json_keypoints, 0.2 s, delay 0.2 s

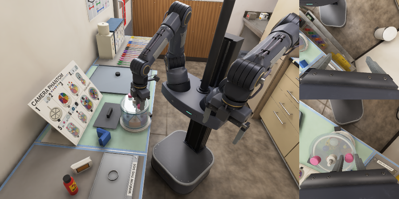R 446 -68 169, 0 0 -100, 15 99 0, 35. L 397 324 307, 0 0 -100, 0 100 0, 110. Base. Camera 854 459 758, -52 -58 -63, -76 64 4
{"right": {"points": [446.0, -68.1, 289.3, 442.2, -95.6, 169.4, 450.2, -41.4, 169.3]}, "left": {"points": [397.2, 324.3, 426.8, 397.0, 389.2, 306.8, 397.0, 259.2, 306.8]}, "base": [0.0, 0.0, 0.000]}

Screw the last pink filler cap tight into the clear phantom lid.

{"right": {"points": [446.0, -68.4, 289.5, 464.3, -89.2, 169.5, 428.3, -48.0, 169.4]}, "left": {"points": [397.1, 323.8, 426.9, 397.0, 388.9, 306.9, 397.0, 258.9, 306.8]}}
